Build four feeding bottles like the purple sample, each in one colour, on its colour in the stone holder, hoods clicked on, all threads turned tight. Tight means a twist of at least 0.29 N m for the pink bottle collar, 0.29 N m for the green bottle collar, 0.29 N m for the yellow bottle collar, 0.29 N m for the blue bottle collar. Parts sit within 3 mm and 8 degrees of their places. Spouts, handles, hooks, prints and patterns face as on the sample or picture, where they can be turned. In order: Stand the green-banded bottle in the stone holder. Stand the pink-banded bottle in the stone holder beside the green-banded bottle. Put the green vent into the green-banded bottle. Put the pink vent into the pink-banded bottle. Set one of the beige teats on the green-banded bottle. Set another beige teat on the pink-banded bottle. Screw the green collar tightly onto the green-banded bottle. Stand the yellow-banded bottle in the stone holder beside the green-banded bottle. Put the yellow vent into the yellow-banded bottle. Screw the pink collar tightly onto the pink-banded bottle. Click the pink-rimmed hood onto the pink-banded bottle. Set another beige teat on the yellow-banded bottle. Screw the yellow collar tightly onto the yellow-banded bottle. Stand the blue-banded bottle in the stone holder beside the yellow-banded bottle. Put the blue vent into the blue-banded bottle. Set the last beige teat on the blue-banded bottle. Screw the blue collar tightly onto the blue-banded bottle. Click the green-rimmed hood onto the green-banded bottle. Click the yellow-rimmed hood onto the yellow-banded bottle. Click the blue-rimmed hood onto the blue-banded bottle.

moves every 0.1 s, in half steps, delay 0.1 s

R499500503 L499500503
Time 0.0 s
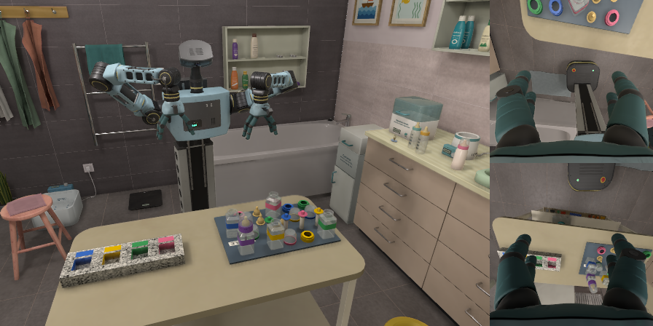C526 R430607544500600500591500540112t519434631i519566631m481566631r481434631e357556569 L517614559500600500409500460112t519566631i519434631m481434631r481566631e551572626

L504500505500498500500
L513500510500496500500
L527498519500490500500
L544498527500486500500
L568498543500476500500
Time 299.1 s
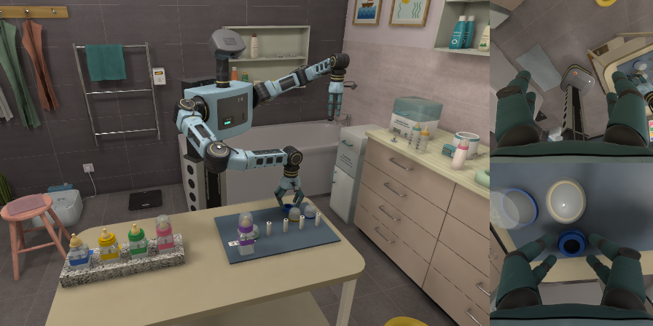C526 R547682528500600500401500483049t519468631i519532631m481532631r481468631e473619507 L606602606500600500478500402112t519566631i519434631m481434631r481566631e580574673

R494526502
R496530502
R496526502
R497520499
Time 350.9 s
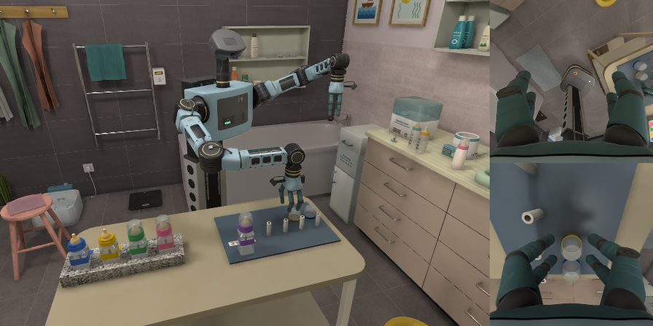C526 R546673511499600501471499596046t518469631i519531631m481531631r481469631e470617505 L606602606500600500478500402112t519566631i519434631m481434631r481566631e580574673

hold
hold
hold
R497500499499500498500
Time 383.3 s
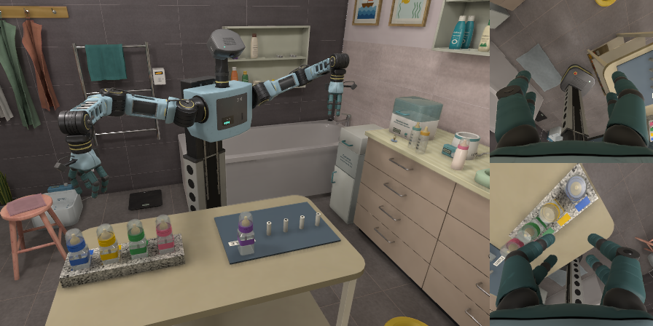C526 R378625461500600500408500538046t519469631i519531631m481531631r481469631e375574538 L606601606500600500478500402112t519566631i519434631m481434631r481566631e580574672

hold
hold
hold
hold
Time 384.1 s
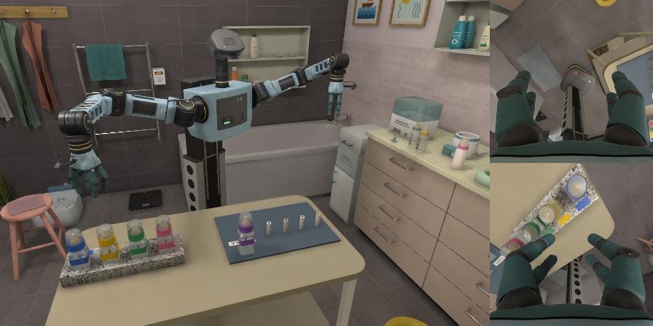C526 R378625461500600500408500538046t519469631i519531631m481531631r481469631e375574538 L606601606500600500478500402112t519566631i519434631m481434631r481566631e580574672

done
